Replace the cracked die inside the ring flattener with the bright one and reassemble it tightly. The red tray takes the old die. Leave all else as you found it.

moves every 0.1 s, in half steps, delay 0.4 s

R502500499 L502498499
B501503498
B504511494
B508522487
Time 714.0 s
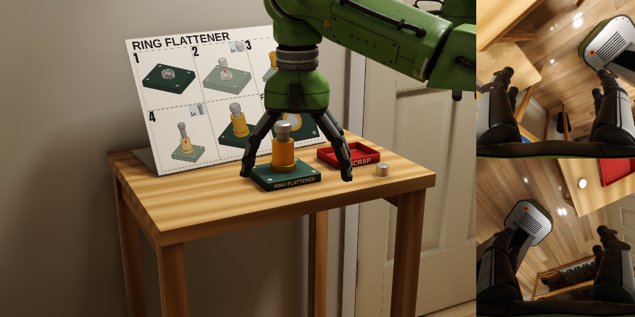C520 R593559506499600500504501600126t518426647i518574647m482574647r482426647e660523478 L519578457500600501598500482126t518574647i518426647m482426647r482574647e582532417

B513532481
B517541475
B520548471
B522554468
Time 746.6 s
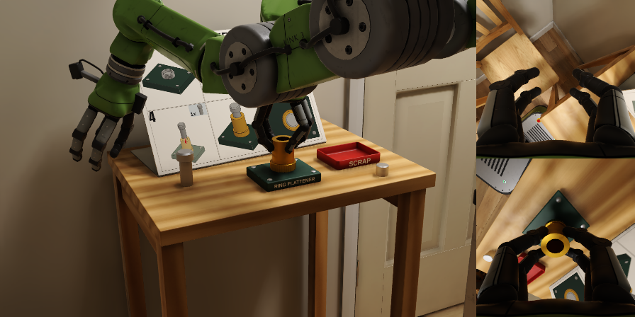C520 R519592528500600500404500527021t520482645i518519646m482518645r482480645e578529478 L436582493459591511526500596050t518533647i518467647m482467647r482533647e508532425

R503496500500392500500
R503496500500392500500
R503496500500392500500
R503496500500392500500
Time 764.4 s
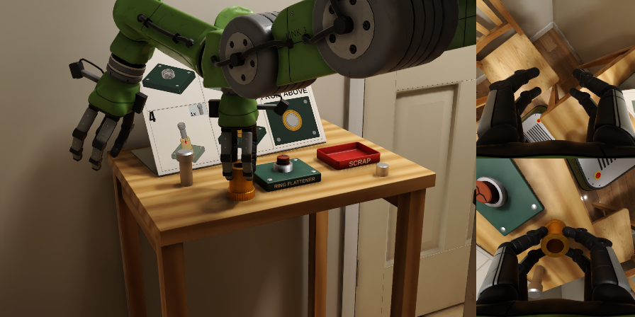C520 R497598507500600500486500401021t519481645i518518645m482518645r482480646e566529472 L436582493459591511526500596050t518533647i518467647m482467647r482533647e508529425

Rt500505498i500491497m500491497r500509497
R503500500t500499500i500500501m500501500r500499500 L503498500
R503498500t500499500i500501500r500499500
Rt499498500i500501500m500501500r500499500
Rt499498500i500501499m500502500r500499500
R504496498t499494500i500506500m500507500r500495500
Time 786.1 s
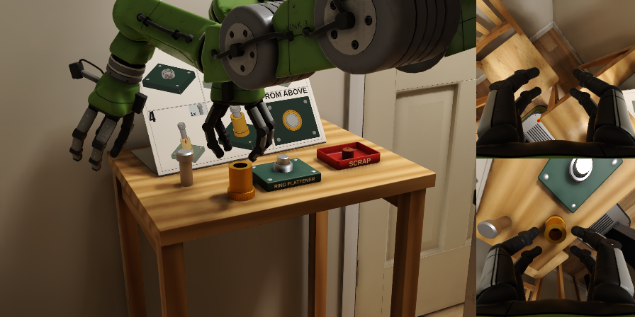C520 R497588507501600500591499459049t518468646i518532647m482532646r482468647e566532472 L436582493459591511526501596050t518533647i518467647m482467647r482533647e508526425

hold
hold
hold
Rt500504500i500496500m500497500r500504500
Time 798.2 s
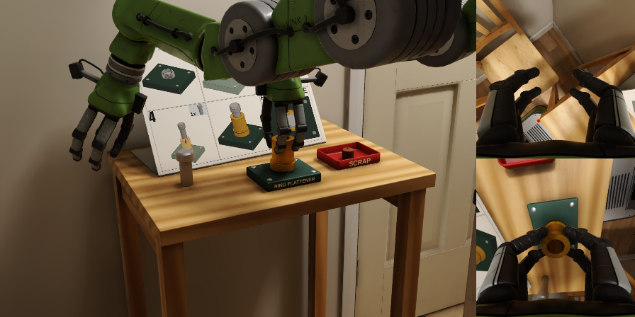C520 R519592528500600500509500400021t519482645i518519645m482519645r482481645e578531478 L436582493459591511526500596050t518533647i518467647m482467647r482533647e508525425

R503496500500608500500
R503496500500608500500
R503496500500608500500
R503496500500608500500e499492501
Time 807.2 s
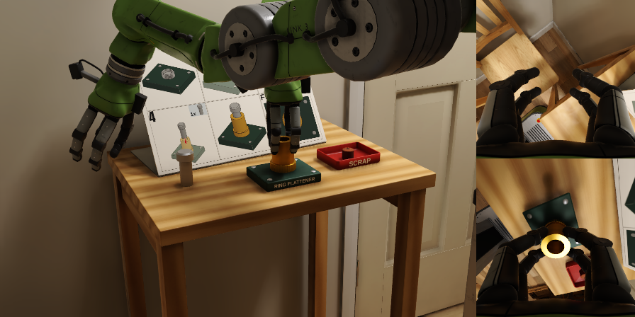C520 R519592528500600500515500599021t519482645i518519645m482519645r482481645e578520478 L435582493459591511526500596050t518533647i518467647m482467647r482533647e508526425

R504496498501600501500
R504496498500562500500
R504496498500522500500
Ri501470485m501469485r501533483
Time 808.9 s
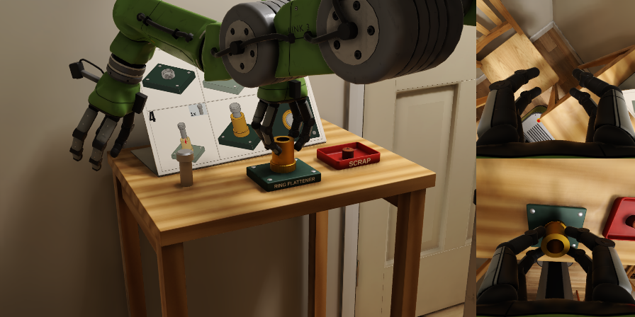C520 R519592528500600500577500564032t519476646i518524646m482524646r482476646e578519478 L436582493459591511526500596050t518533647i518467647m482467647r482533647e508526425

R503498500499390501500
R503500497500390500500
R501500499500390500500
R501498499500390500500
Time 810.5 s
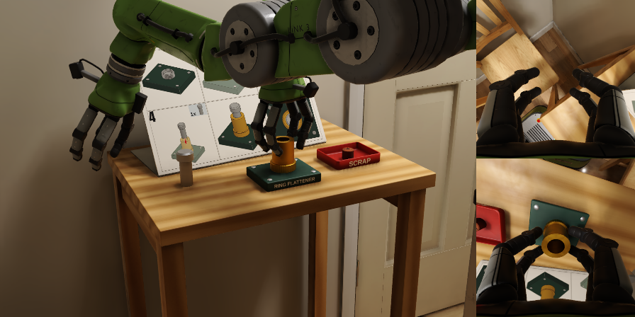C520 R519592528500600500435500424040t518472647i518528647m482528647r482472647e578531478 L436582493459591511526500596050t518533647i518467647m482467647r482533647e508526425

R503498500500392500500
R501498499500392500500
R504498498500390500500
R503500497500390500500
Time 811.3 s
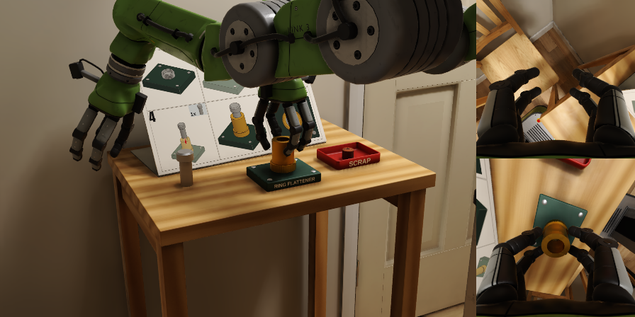C520 R519592528501600500575500433039t518472647i518528647m482528647r482472647e578535478 L436582493459591511526500596050t518533647i518467647m482467647r482533647e508526425

hold
R501500499500504500500t500504500i500497500m500497500r500504500
R501500499500508500500t500506500i500495500m500494500r500506500
R501498499501512501500t500506500i500495500
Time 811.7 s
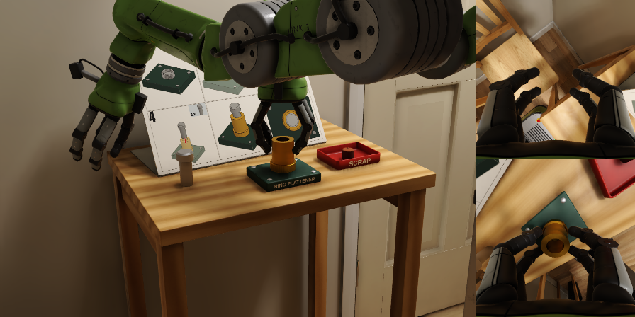C520 R519592528500600500597500477039t518472647i518528647m482528647r482472647e578537478 L436582493459591511526500596050t518533647i518467647m482467647r482533647e508526425

R503498500501522501500t500506500i500495500m500494500r500506500
R503498500500556500500t500501500i500495500m500495500
R504498498500590500500t500506498i500493498m500492498r500508497
R504500498500604500500t500514494i500482493m500479492r500520492
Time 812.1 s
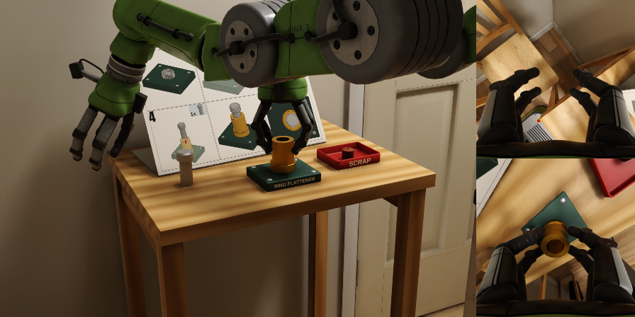C520 R519592528500600500596500473032t518477647i518525647m482525647r482476647e578537478 L436582493459591511526500596050t518533647i518467647m482467647r482533647e508526425

R501500499500608500500t500522490i500473487m500470486r500530485
R503498500500608500500t500519492i500476489m500474488r500528487
R503498500500608500500i500476490m500474488
R503496500500610500500t499518493i500475489m500473488r500527488
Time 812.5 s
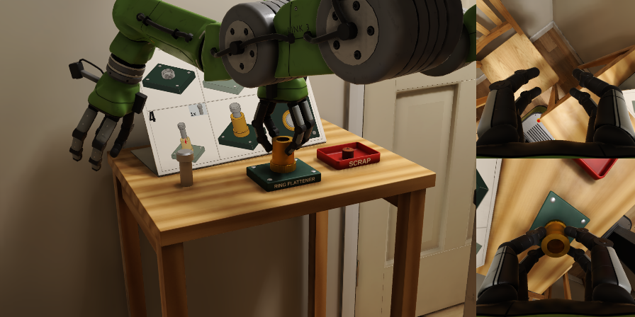C520 R519592528500600500572500430025t518479647i518520646m482521647r482479647e578535478 L436582493459591511526500596050t518533647i518467647m482467647r482533647e508526425

R504496498500610500500
R503496500500608500500
R503496500500608500500
R503496500500608500500t499516493i500477490m500475489r500525489
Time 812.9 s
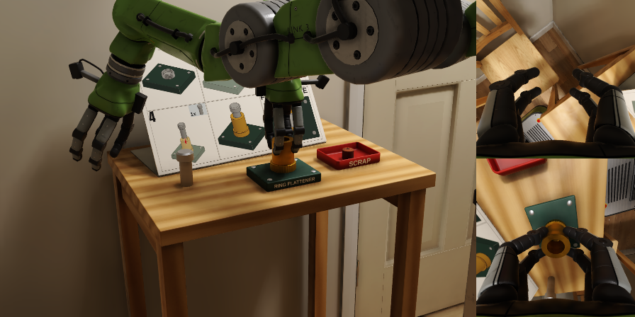C520 R519593528500600500498500400021t519482646i518519645m482519646r482481646e578532478 L436582493459591511526500596050t518533647i518467647m482467647r482533647e508526425

R503496500500608500500m500476489r500524489
R503496500500610500500t499515494i500478491m500476490r500524490
R503496500500610500500
R503496500500608500500e499490501
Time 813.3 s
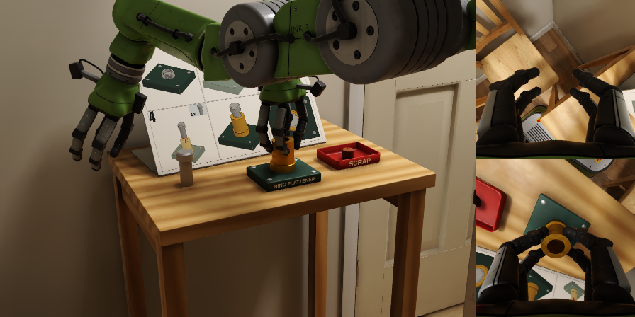C520 R519593528500600500426500433021t519482646i518519645m482520646r482481646e578528478 L436582493459591511526500596050t518533647i518467647m482467647r482533647e508526425

R503496500501608501500
R503496500501608501500
R503498500500608500500t499515494i500479491m500477490r500523490
R503496500500608500500e497492503
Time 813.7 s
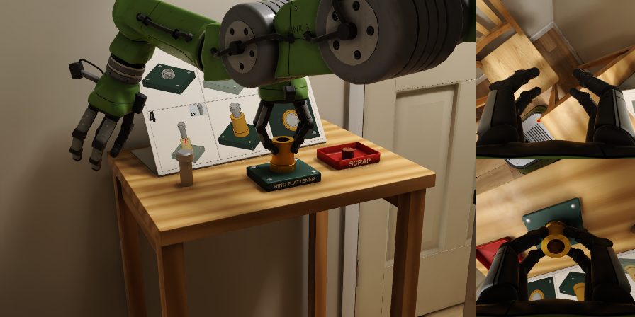C520 R519593528500600499400500509022t519482646i518519645m482520646r482481646e578525478 L436582493459591511526500596050t518533647i518467647m482467647r482533647e508526425

R503496500500610500500e501500501
R503498500500610500500
R503498500500608500500
R504496498501608501500
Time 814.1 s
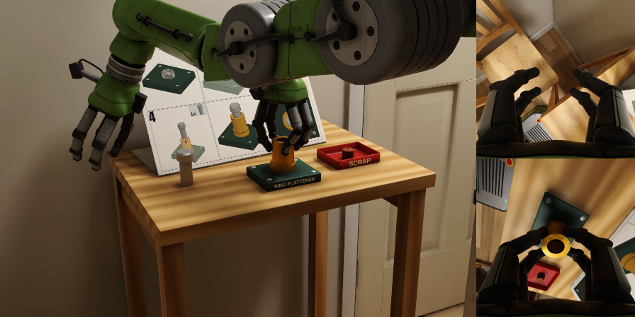C520 R519593528500600500438500578022t519482646i518519645m482520646r482481646e578523478 L436582493459591511526500596050t518533647i518467647m482467647r482533647e508526425

R503496500501608501500
R503498500500608500500
R504496498500608500500
R504496498500608500500
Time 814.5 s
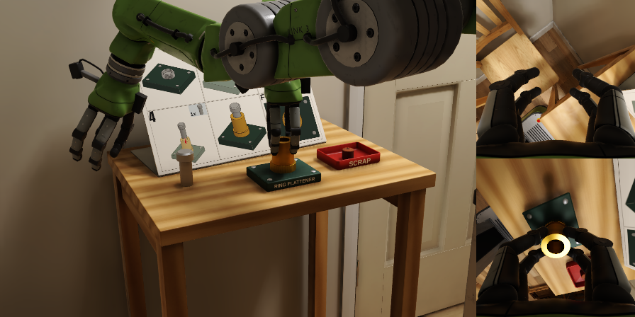C520 R519593528500600500516500599022t519482646i518519645m482519646r482481646e578521478 L436582493459591511526500596050t518533647i518467647m482467647r482533647e508526425

R503498500500600500500
R504496498500564500500
R504496498
R503498500500504500500
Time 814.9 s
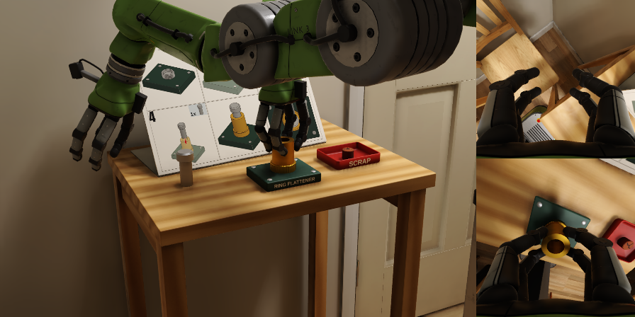C520 R519593528500600500577500564022t519482646i518519645m482519646r482481646e577518478 L436582493459591511526500596050t518533647i518467647m482467647r482533647e508526425

hold
R504496498
hold
hold
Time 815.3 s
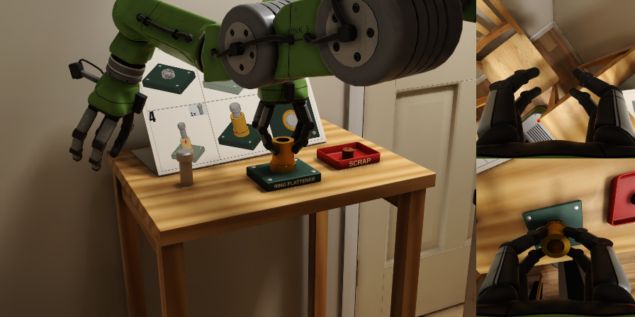C520 R519593528500600500598500521022t519482646i518519645m482519646r482481646e577516478 L436582493459591511526500596050t518533647i518467647m482467647r482533647e508526425

R504496498500502500500t499511495i501484494m501482493r501517493
R504496498500504500500t500504498i500494498m500494498r500506498
R504496498500498500500t500499500i500501500m500501500r500499500
R503498500500482500500
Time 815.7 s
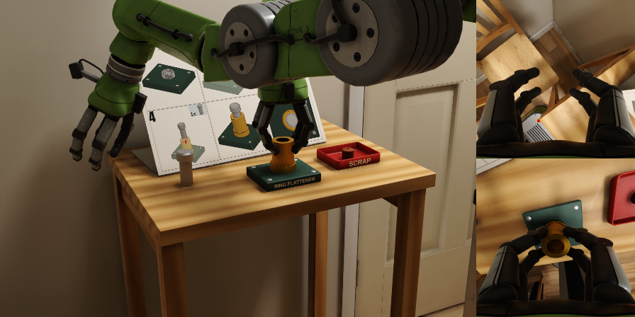C520 R519593528500600500598500520022t519482646i518519645m482519646r482481646e577516478 L435582493459591511526500596050t518533647i518467647m482467647r482533647e508526425

R501498499500446500500t500499500i500502500m500502500r500499500
R501498499500412500500t500498500i500502500m500502500r500499500
R503498500500396500500t500494500i500506500m500506500r500495500
R504498498500392500500t499493500i500507500m500507500r500494500
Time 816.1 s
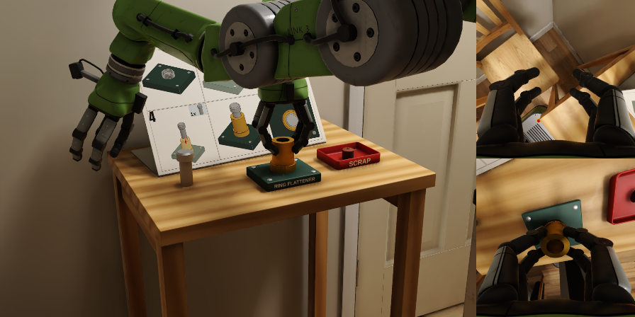C520 R519593528500600500598500520024t519480646i518520646m482520646r482479646e577516478 L436582493459591511526500596050t518533647i518467647m482467647r482533647e508526425

R503500497500392500500i500505501m500505500r500494500
R501500499500392500500t499498500i500502501m500502500r500498500
R501498499500392500500
R503498500500392500500
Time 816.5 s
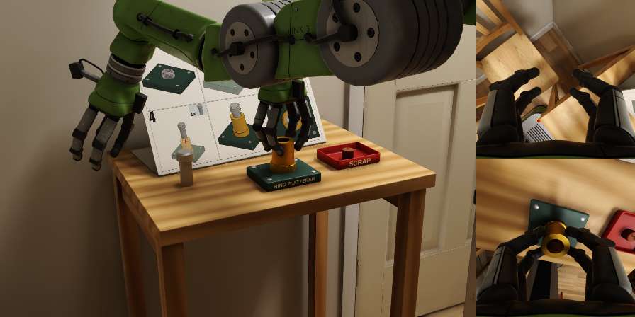C520 R519592528500600500564500577033t519476646i518524646m482524646r482475647e578518478 L436582493459591511526500596050t518533647i518467647m482467647r482533647e508526425

R504500498500392500500
R501498499499392501500
R501500499500392500500
R503498500500392500500
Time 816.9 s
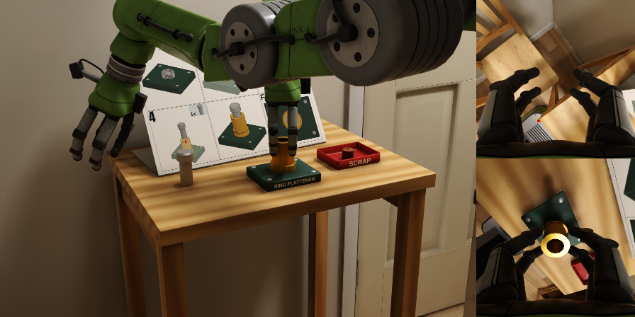C520 R519592528500600500488500599040t518472646i518528647m482528646r482472647e578521478 L436582493459591511526500596050t518533647i518467647m482467647r482533647e508526425

R504500498500392500500
R501498499500394500500
R501500499500394500500
R500498500500392500500
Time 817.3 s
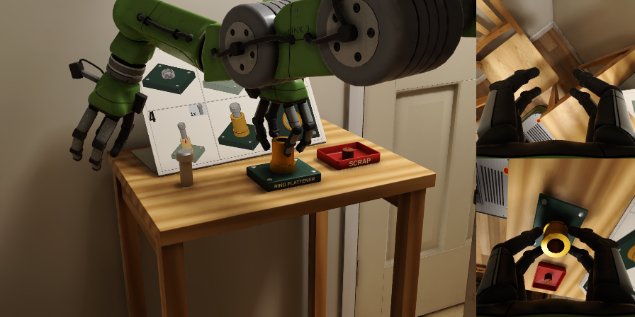C520 R519592528500600500426500567040t518472646i518528647m482528646r482472647e578524478 L436582493459591511526500596050t518533647i518467647m482467647r482533647e508526425

R503498500500392500500
R503498497500392500500
R501498499500392500500
R501498499500392500500
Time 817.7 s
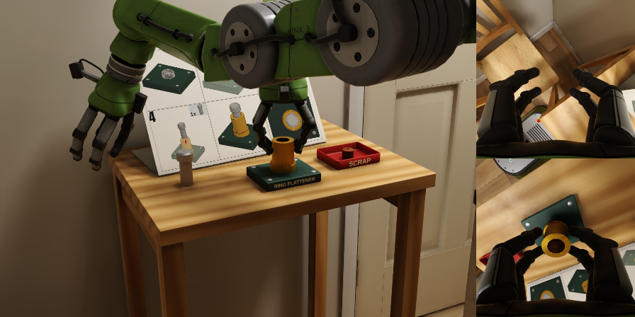C520 R519593528500600500402500483040t518472646i518528647m482528646r482472647e578527478 L436582493459591511526500596050t518533647i518467647m482467647r482533647e508526425

R501498499500394500500
R503498500500400500500
R503500500500438500500
R504500498500478500500
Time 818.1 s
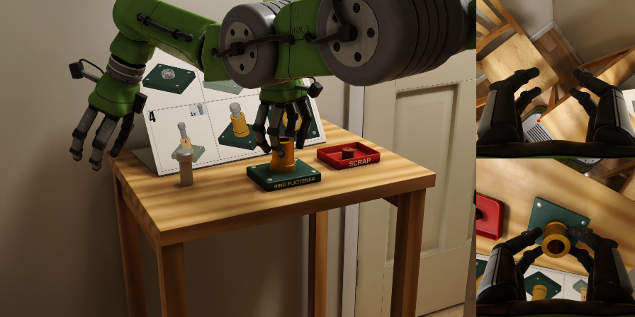C520 R519592528500600500446500416040t518472646i518528647m482528646r482472647e578530478 L436582493459591511526500596050t518533647i518467647m482467647r482533647e508526425

R501498499
R501498499
Rt500502500i500497500m500498500r500503500
R501498499500504500500t500504500i500495500m500495500r500505500
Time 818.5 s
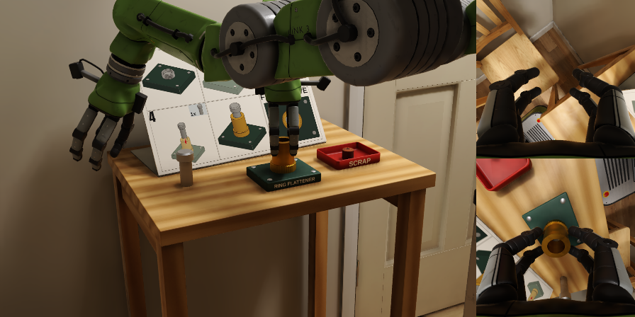C520 R519593528500600500500500400040t518472646i518528647m482528646r482472647e578532478 L436582493459591511526500596050t518533647i518467647m482467647r482533647e508526425

R501498499500508500500t500504500i500495500r500505500
R503498500501514501500t500504500i500495500m500495500r500505500
R503500500501524501500t500504500i500495500m500496500r500505500
R504500498500556500500t500504500i500499500m500496500r500505500
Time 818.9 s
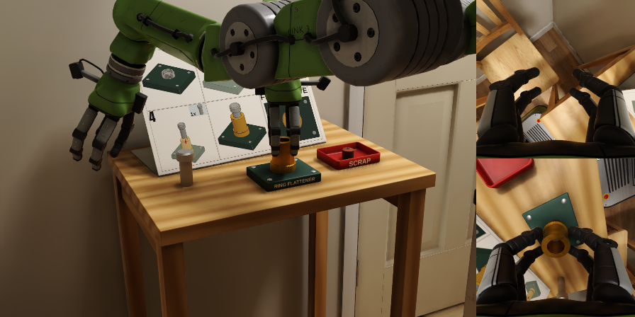C520 R519593528501600500500500400036t518474646i518526647m482526646r482474647e578532478 L436582493459591511526500596050t518533647i518467647m482467647r482533647e508526425

R501498499500588500500t501500500i500498499m500499500r500501500
R501498499500604500500t500509497i500486495m500485495r500514495
R501500499500608500500t500518493i500472488m500472488r500527488
R503500500500608500500t500524489i500465482m500465482r500534482
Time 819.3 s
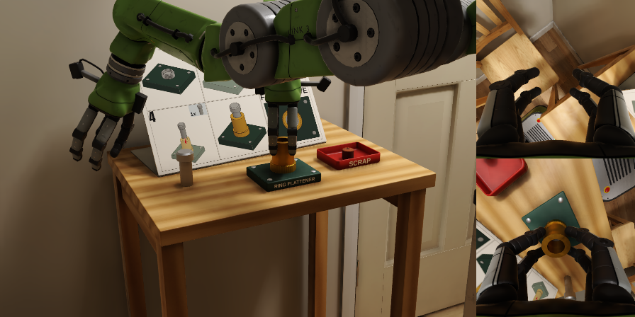C520 R519593528500600500476500403027t518478646i518521647m482523647r482478647e578531478 L436582493459591511526500596050t518533647i518467647m482467647r482533647e508526425

R503498500500608500500t500522490i500467483m500467484
R503496500500608500500t499520491m500469485
R503496500501608501500i500469484r500532484
R504496498501608501500
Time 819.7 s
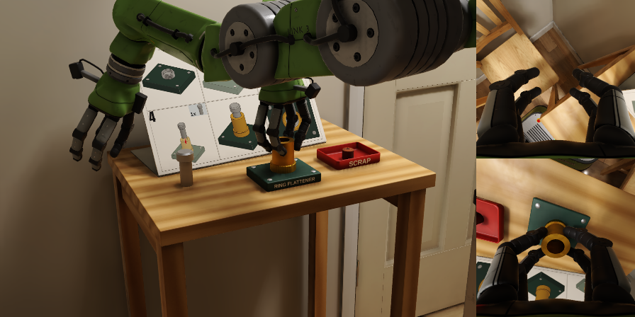C520 R519593528500600500414500449021t519481645i518519646m482519646r482481646e578528478 L436582493459591511526500596050t518533647i518467647m482467647r482533647e508526425

R503496500500608500500t499519491m500470485r500531484
R503496500500608500500
R504496498501604501500
R504496498501578501500
